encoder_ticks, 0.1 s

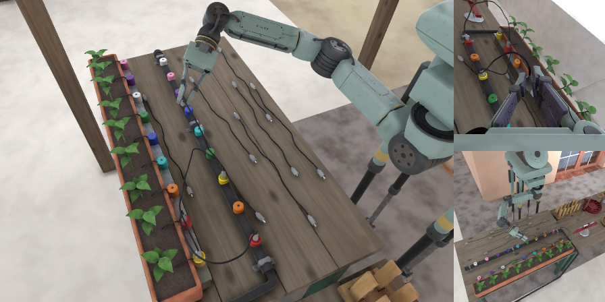R joints 90 97 -74 65 -36 80 -87, 715 -385 244, 64 59 -50, 77 -54 35, 11. Torso joints 610. Base. Camera 888 274 841, -26 -57 -78, -91 41 0
3075,3148,1204,2790,1636,2954,1061,11,610,0,0,2048

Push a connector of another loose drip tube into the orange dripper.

3071,3148,1204,2783,1638,2960,1059,0,610,0,0,2048
